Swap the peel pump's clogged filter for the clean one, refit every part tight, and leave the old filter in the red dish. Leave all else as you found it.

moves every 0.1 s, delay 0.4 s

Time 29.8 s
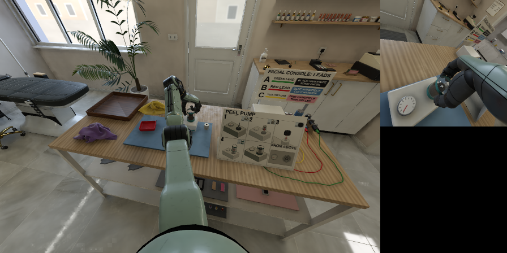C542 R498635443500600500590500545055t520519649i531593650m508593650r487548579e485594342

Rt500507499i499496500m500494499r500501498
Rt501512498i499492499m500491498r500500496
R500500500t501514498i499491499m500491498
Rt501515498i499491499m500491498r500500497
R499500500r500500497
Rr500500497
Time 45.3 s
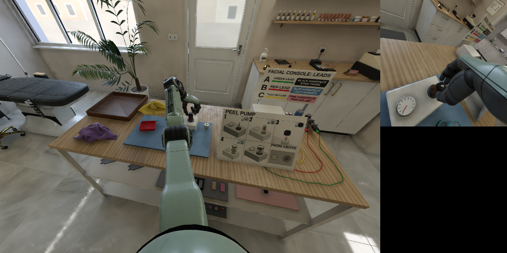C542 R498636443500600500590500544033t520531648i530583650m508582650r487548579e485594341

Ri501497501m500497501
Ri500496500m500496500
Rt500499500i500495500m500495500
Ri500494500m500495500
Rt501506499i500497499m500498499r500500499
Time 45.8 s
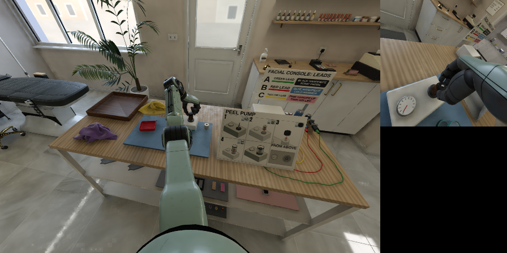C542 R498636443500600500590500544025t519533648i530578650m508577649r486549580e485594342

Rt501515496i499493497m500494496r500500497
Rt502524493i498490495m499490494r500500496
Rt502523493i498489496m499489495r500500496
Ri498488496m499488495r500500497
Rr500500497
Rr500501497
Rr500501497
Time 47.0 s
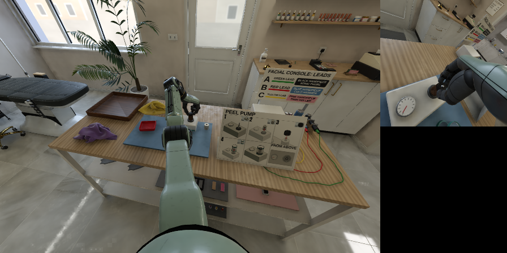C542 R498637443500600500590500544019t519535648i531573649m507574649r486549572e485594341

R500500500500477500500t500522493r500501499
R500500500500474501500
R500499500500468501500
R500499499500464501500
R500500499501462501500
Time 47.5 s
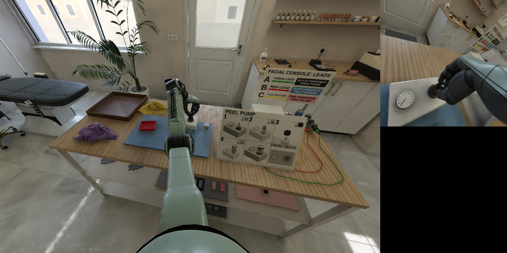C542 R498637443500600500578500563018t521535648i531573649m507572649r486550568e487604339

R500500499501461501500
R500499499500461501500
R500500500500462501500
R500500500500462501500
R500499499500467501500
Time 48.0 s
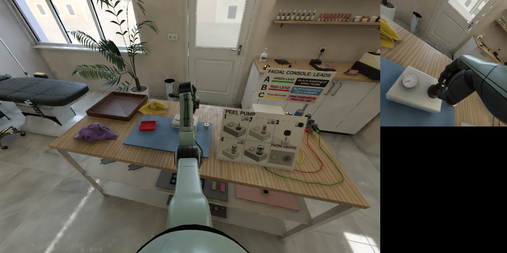C542 R498637443500600500520500598018t520536648i531573649m507572649r486551568e499615334

R500499499499472501500
R500499499499474501500
R500499499500476501500t501515496i498492498m501493498
R500499499500484501500t500505499i499498499m500498499
R500500499500493500500t500499500i500501500m499500500
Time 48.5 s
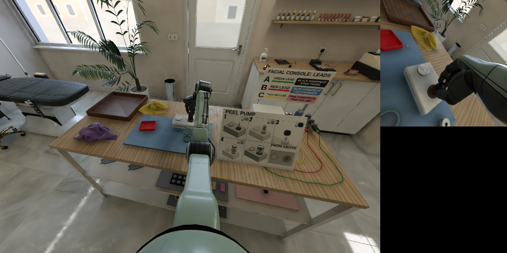C542 R498636443501600501458500591018t519536648i531573649m507572649r486551568e507609337

R500500499500500500500
R500500499500505500500t500499500m500500499
R500500500499514500500i500501500m501501500
R500500500499521500500t500497500i500503500m501503500
R500500499500524500500m500503500
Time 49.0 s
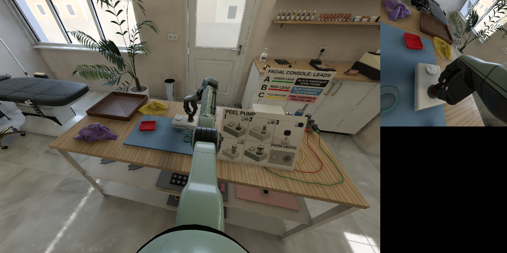C542 R498636443500600500429500571020t519535648i531574650m507574650r486551568e512596341

R500500499500525500500
R500500500500530499500t501500500i500502500m500502500r500499502
R500500501500534499500t500501500i500502500m501502500r500499506
R499501500500537499500i499502500m501502500r500497508
R499500500500538499500t500500501m501502500r500498508
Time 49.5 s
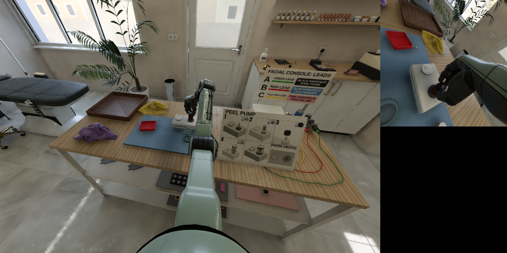C542 R498636443500600500452500588026t519532648i532577650m507577649r486551568e509607338

R499500500500538499500r500499506
R499499501500539499500i500501500
R500500501499539499500
R500499500499534499500
R499499500500528498500
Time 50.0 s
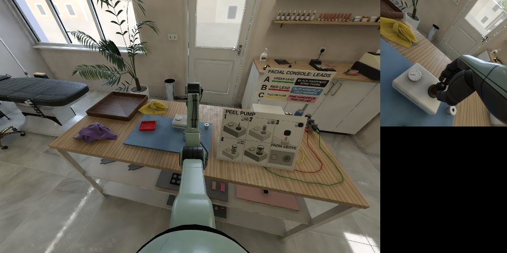C542 R498637443499600500515500599029t519532648i531580650m508580649r486548576e499615334

R499500500500524498500
R500500500499523499500
R500499500499520500500t500504500i500498500m500498500
R500499500500512500500t500506500i500495500m500496500
R500500499500506499500t500506500m500496500
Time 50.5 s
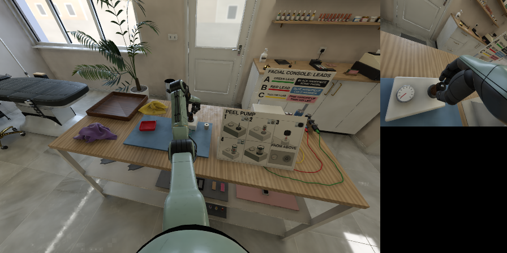C542 R498636443499600500573500569030t519531649i531581650m508581649r486549579e489607337

Rt500500499i500495500m500496500
Ri500498500m500496500
Ri499500500m500496501
Rt500503500i500498500m500499500
R500499500500496500500t501513497i499494498m500497498r500500498
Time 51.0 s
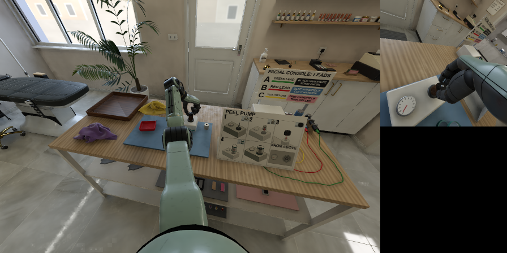C542 R498636443500600500590500544023t519535649i531577650m508577650r486549579e485595341

R500500500500487500500t502520495i499490497m500494496r500500496
R500500500500480500500m500493497
R500499500500478501500t501512497i499494498m500495498r500500497
R500499501500476501500t501513497i499493498r500500497
R500500500500471500500t501514496i499492498m499495498r500501497
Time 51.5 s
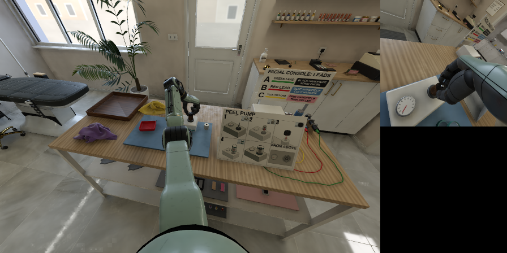C542 R498636443500600500589500546021t519535649i531575650m508574650r486549579e485596341

R500500500501466500500t501515496m499494498r500501497
R500499500500463501500r500501497
R501499500500461501500t501514496m500495498r500501497
R500500500500461501500r500501497
R500500500500462501500
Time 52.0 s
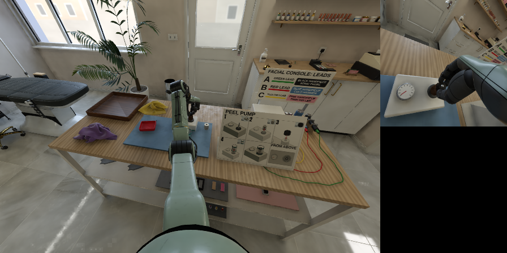C542 R498636443501600500560500580019t519536648i531575650m508574649r486549573e491611336

R500500500500462501500r500501498
R500499500500464501500
R500499500500469501500
R500500500499473501500
R500499500499474501500
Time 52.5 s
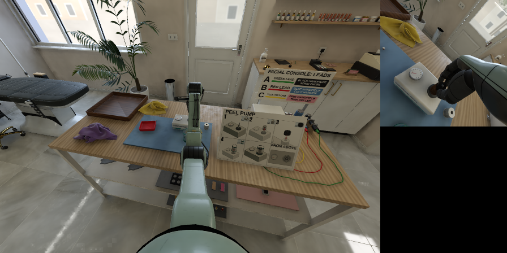C542 R498636443501600500492500600019t519536648i531575650m508574649r486551569e502614335

R500499500500479501500t500507498i499496499m500498499
R500500499500488501500t501500500i500501500m500499500
Rt500499500m500501500
R499500499500502500500m500501500
R499500500500509500500t500499500i500501500
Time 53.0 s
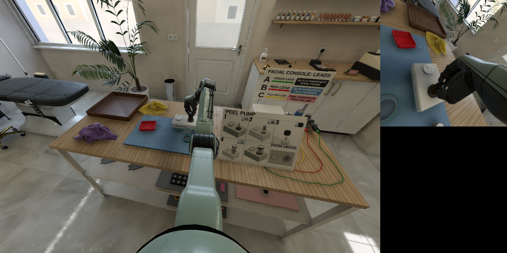C542 R498636443501600500437501578019t519536648i531575650m508574649r486551567e511600340

R500500500500517500500t500499500m500501500
R500500500500522500500t500497500i500504500m500504500
R500500500500524500500t500497500i500503500
R500500500500527500500t500498500i500503500m500503500r500499502
R499500500500532500500t501500500r500498506
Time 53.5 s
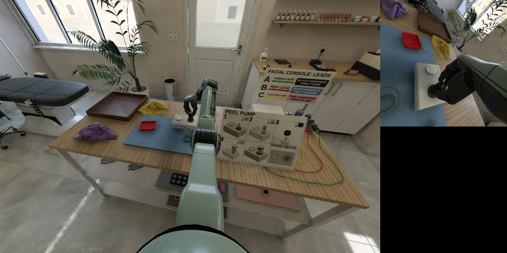C542 R498636443500600500434500575023t519534648i532576650m508575650r486551567e511599340

R499500500500535499500t500501500i499501500m500501500r500497508
R499500500499537499500r500498508
R500500500499538499500r500499506
R500500500500538499500
R499500500500538499500r500500502
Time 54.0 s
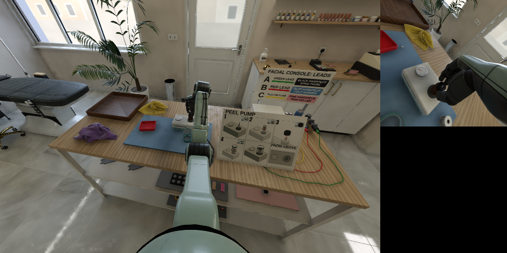C542 R498636443499600500478500598030t519531648i532581650m508580650r486550570e505613335

R499500500500538499500
R499499500500533498500
R500499500499526498500
R500499500499523499500
R500499500499522500500i500498499
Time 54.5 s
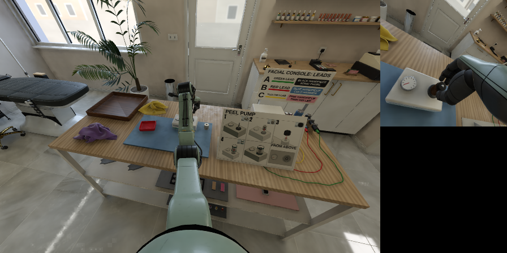C542 R498637443499600500548501588029t519532648i531581650m508580650r486548579e493613335

R500500500500517499500t500504500i500494499m501496500
R500500500500510499500i500495500
Rt500501500i500496500m500495500
R500499500500501500500t500498500i500496500m500495500
Ri500499500m500495500
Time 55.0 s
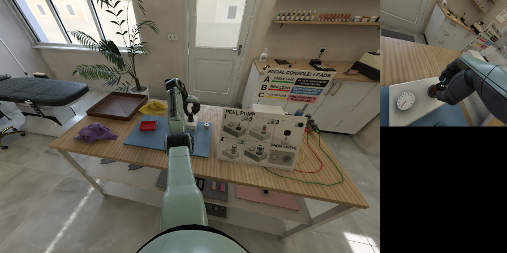C542 R498636443499600500585501552029t519532648i531580650m508580650r486548579e486599340

Rt501502500m500500499
Rt501508498i499498499m500498498r500501499
R499500500500493500500t501514497i499494498m499495498r500500496
R500500500500483500500t501514497i499493498m499493498
R501500500500478500500t501509498i500495498m500495498r500500496
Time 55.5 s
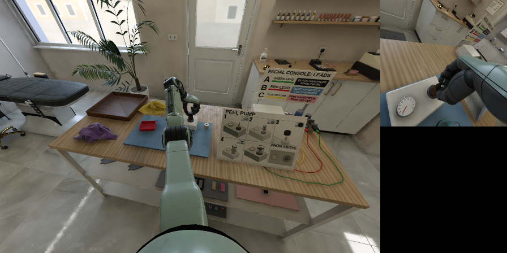C542 R498636443500600500590500544023t519532649i531575650m508574650r486548579e485594341

R501500500500478500500t501510498i499494499m500495498r500500497
R500500500500475500500t501512497i499494498m500495498r500501497
R500500500500468500500t501514496i499493498m500494498r500501497
R500500500500464501500r500501497
R500500500500462501500r500501497
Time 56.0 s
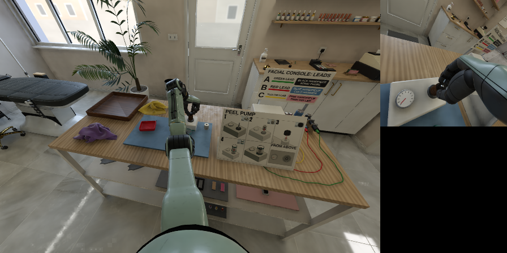C542 R498636443500600500576500565020t520535648i531574649m508573649r486548575e487604339

R500500500500461501500r500501497
R500500500500461501500
R500500500500462501500t500513497r500501498
R500500500500463501500
R500500500500466501500
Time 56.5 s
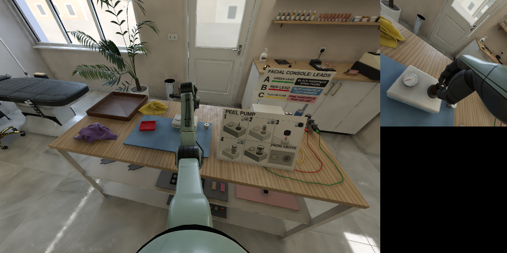C542 R498636443501600500522500598019t520536648i531574650m508574649r486550570e496615334

R500500499500471501500
R500500499499473501500
R500500499499475501500t501510497i499494498m500495498
R500500499500483501500t500504499i500498499m500498499
R500499499500492501500t500499500i500501500m500501500
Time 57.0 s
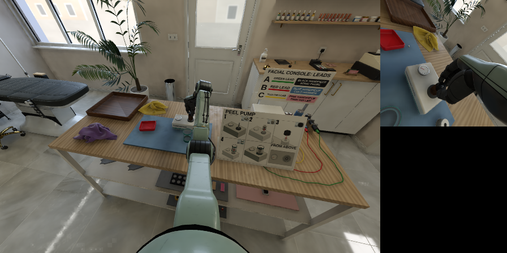C542 R498636443501600501455500589019t519536648i531574650m508574649r486551567e507609337

hold
R500500500500503500500t500499500i500501500
R500500500500512500500t500499500m500501500
R499500499500520500500t500497500i500502500m500503500
R499500499500524500500t500496500i500504500m500504500
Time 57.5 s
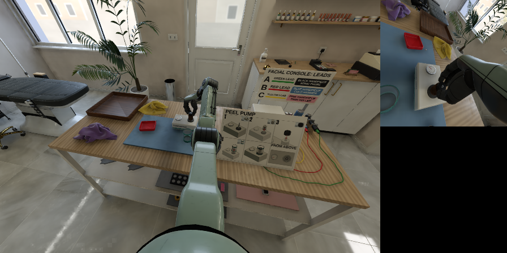C542 R498636443500600500429500571022t519534649i531576650m508575650r486551567e512596341

R500500500500525500500t500498500i500503500m500502500
R500500500499529500500m500502500r500499504
R500501500499534500500r500498507
R500500500500536499500t501501500i499501500r500497508
R499500500500537499500m500501500r500499507
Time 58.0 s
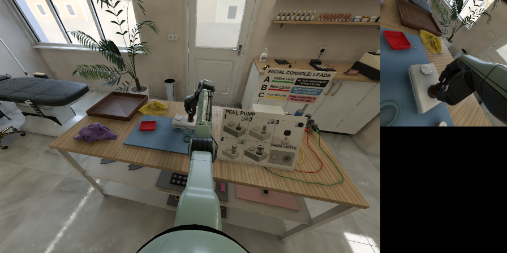C542 R498636443500600500454500589029t519531649i531579650m508579650r486551567e509606338

R499500500500538499500r500500505
R500500501500539499500
R500499501499539499500r500500502
R499499500499536498500
R499499500499530498500
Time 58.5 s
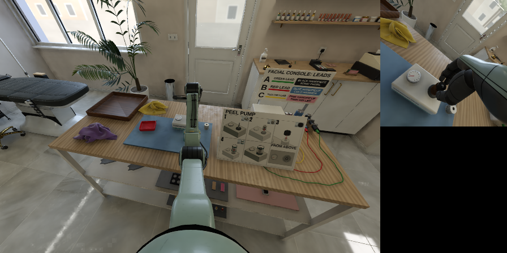C542 R498636443499600500519500598030t519531649i530580650m508580650r486548577e500615334

R499500500500525499500
R500500500500523499500
R500500500499520499500t500502500i500499500m500498500
R500499500499513499500t500505500i500496500m500495500
R500499499500507499500m500495500
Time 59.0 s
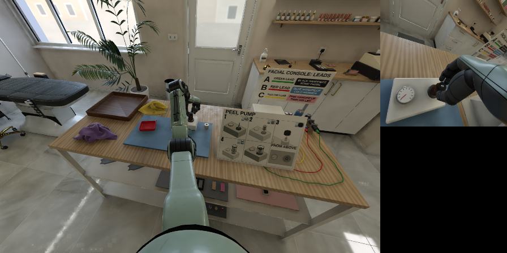C542 R498636443499600500575500566030t520532649i530581650m508581650r486548580e489607337

R500500499500503500500t500499500i500496500m500495500
Rt500498500i500496500m500495500
Ri500495500m500499500
Rt500506499i500499500m500498499
R499500500500498500500t501511498i500498499m500497498r500500497
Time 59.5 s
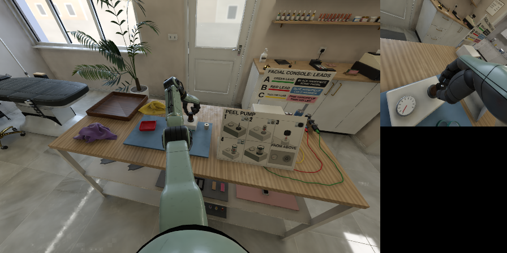C542 R498636443500600500590500544023t520534649i530577650m508576650r486549580e485594341

R499500500500489500500r500500496
R500500500500481500500i499496498m499495498
R501500500500478500500t500509498r500500497
R500500501500477500500t500511497i499494498m500494497r500500497
R500500500500472500500t500513496i499494498m500494497r500500497
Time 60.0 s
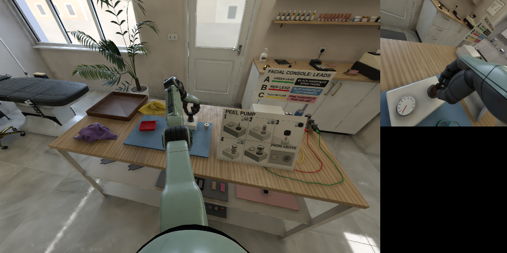C542 R498636443500600500588500547021t520535649i531576650m508575650r486549578e485595341

R500499500500466501500t501514496i499493498r500501497
R500499500500463501500r500501497
R500499500501462501500r500501497
R500499500501461501500
R500499500500461501500r500501497
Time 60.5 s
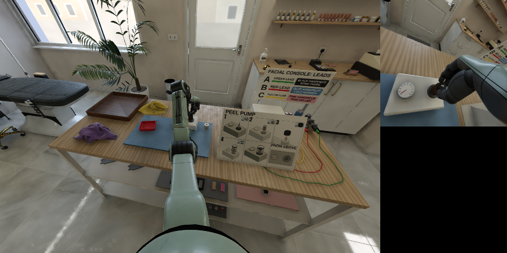C542 R498636443501600499557500582019t519536648i530575649m508574649r486549573e490610336

R500499500500462501500
R500499500500464501500
R500499500500468501500
R500499500500472501500
R500499500500474501500
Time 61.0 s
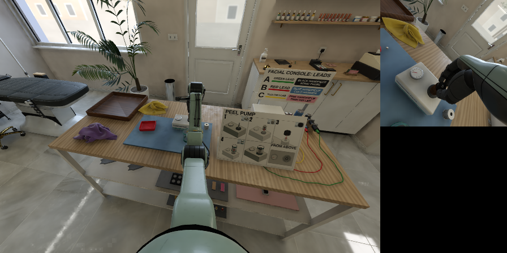C542 R498636443501600500487500599019t520536648i530575649m508574649r486550568e502614334

R500499500500478501500t500508498i500496499m500496499r500501500
R500499499500487501500t500501500i500499500m500499500r500501500
R499499499500495500500t500499500i500501500m500501500r500499500
R499500500500500500500r500499500
R500500500500506500500t500499500i500501500m500501500
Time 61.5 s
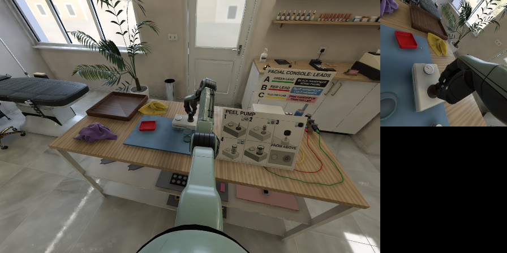C542 R498636443500600500436500577019t520536648i530575649m508574649r486551567e510602339

R500500499500515500500i500501500m500501500
R500500499500522500500t500498500i500503500m500503500
R500500500500524500500i500502500
R500500500500526500500r500500501
R500501500499531500500i500501500m500502500r500499506
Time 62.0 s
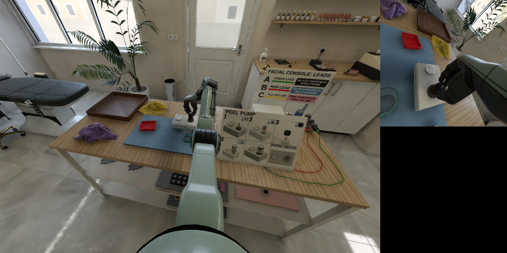C542 R498636443500600500438500578024t519534649i531577650m508576650r486550567e511601340

R500501500499535500500m500502500r500497507
R499500500500537499500i500501500r500498508
R499500500500538499500r500500506
R499500500500538499500r500501504
R500499501500538499500r500500503
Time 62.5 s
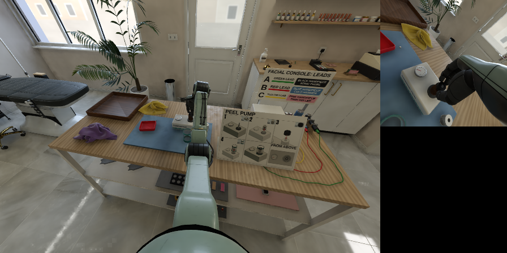C542 R498636443499600500482500598028t519532649i531579650m508579650r486549571e505612336

R500500500499538499500
R499500500499535498500
R499499500499529498500
R499499500500526499500
R500499500500524499500t500501500m500499500
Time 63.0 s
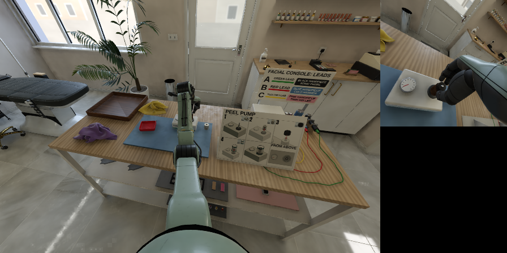C542 R498636443498600500557501582029t519532649i531580650m508580650r486548580e492611336

R500500500499517499500t500505500i500496500m500496500
R500500500499509499500
R500500499500503500500t500499500i500496500m500495500
Rt500499500i500496500m500495500
R501500500500500500500i500501500m500495500
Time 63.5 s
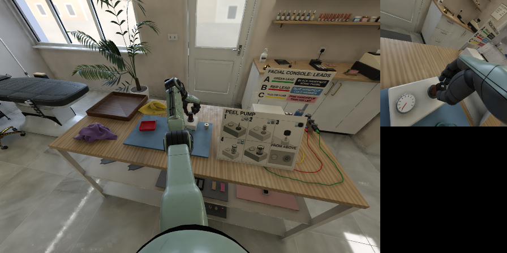C542 R498636443500600500587500549028t519532649i531580650m508580650r486548580e486599340

Rt500503500i499500500m500500499
Rt501510498i499498499m500498498r500501498
R499500500500499500500i500496499r500500496
R500500500500491500500t501507498i500497499
R501499500500482500500t501508498i500496499m500496499r500500496
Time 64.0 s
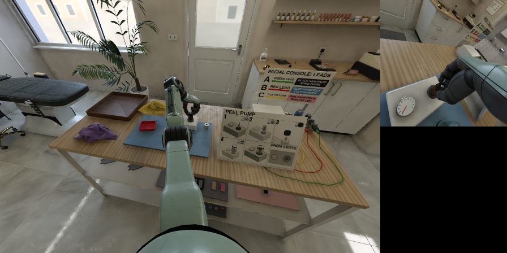C542 R498636443500600500590500544023t519533649i531576650m508574650r486548580e485594341

R501499500500478500500t501509498i499496499r500500497
R500500500500478500500t500511497i499495499m500495498r500500497
R500500501500474500500t500513497i499494499m500495498r500501497
R500500501500467501500t500514496i499494498m500494497r500501497
R500500500500463501500m500494498r500501497
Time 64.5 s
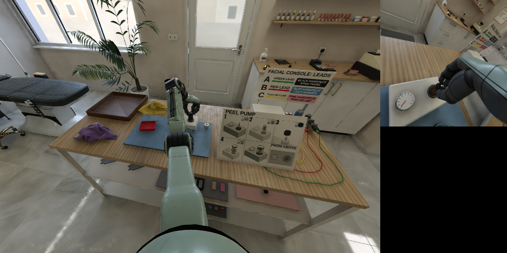C542 R498636443500600500580500560020t520535648i531576650m508574649r486548575e486601339

R500500500500462501500r500501497
R500500500500461501500
R500499500500461501500
R500499500500462501500r500502499
R500500500500463501500
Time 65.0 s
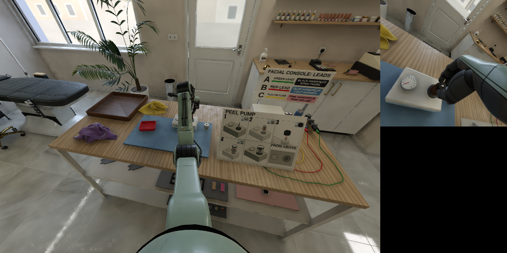C542 R498636443501600499534500594019t520536648i531575649m508574649r486549570e494614335

R500499500500467502500
R500499500500471502500
R500499500500473501500
R499499499500477501500t500509498i499496499m500496498
R499499499500485501500t500502500i500499500m500499500
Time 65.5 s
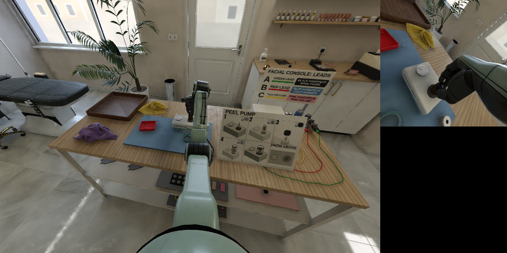C542 R498636443501600500463500593019t520536648i531575649m508574649r486552568e506611336

Rt500499500i500501500m500501500
R500499500500500500500
R500500500500506500500t500500499i500501500m500501500
R500500500500515500500t500499500i500501500m500501500
R500500499500521500500t500498500i500503500m500503500
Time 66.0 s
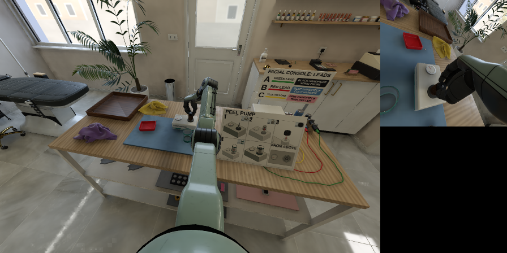C542 R498636443500600500430500571021t520535649i531576650m508574650r486552568e512597341

R500500499500524500500t500497500
R500500500500527500500t500499500i500501500
R499501500499531500500m500502500r500498504
R499501500499535499500i500501500m500502500r500499506
R499500500500537499500r500499506
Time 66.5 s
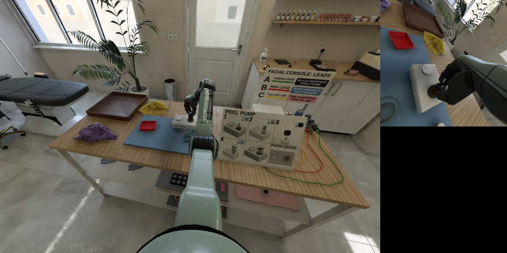C542 R498636443500600500449500586026t520533648i531578650m508578650r486552568e510604338

R500500500500538499500r500499506
R500500500500538499500r500498505
R500499501500538499500r500498505
R499500501499538499500
R499500500499534499500
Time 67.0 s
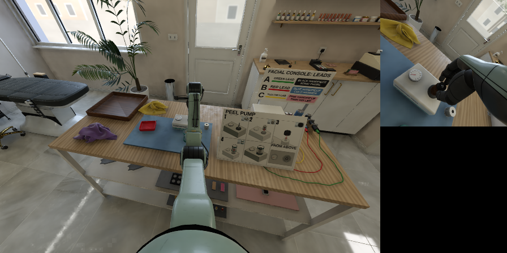C542 R498636443499600500511500599029t520532648i531580650m508580650r486550574e501615334

R500499500500529498500
R500499500499526498500
R500500500499524499500t500501500m500499500
R500499500500517499500t500504500i500496500m500495500
R500499499500509499500t500504500
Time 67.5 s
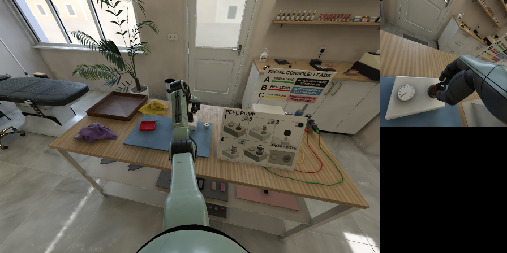C542 R498636443499600500571501570029t520532648i531580650m508580650r486548580e490609337

Rt500499500m500495500
Ri500496500m500495500
Rm500495500
R500500500t500501500i500501500m500499499
R499500500500499500500t500506499i500499499m500498498r500500499
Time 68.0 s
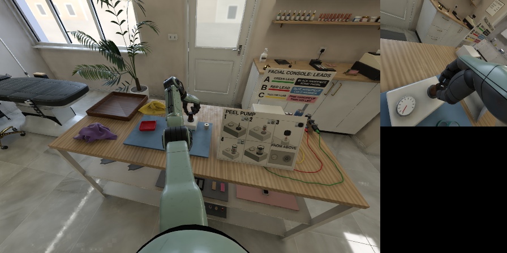C542 R498636443500600500590500544023t519534649i531577650m508576650r486548580e485595341

R499500500500491500500t501511498i499497499m500496498r500500497
R500500500500482500500t501509498r500500496
R500500500500478501500t501509498i499496499m500494498r500500496
R500500500500477501500t501510497i499495498m500494497r500500497
R500500500500472500500t500512497i499494498m500493497r500500497
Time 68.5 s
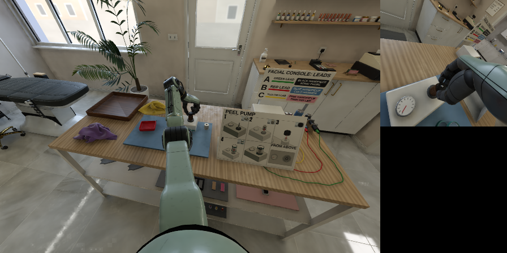C542 R498636443500600500589500547021t519534648i531576649m508574650r486548579e485595341

R500500500500466500500t500513496r500501497
R500500500500463501500r500501497
R500500500500462501500t500512497r500501497
R500500500500461501500r500501497
R500500500500462501500
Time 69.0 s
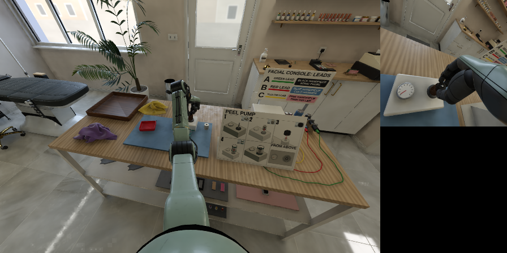C542 R498636443501600500557500582019t520536648i530575649m508573649r486548573e490610336

R500500500500462501500r500501498
R500500499500463501500
R500500499500468501500r500502499
R499500499500473501500
R500500499500474501500
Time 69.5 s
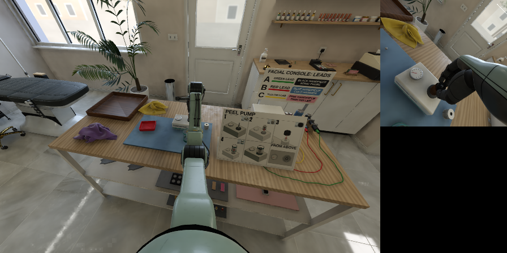C542 R498636443501600500488500599019t520535648i530575649m508573649r486550569e502614335

R500500499500477501500t500508498i500496499m500495498
R500500499499485500500t500502500i500499500m500499500r500499500
R499500499499494500500t500499500i500501500m500501500
R499500499500500500500
R500500499500506500500t500499500i500501500m500501500
